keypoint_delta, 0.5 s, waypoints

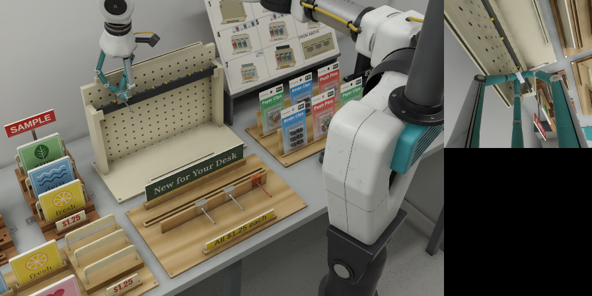R -257 801 1115, -13 98 17, -40 11 -91, 6, tips 0 -8 198, 14 8 199, -4 0 198. Base. Camera 1048, 0 66 75, 100 0 0

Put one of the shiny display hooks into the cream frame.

R499523501501499507498500499t500512495i479485491m519494491 B500500500
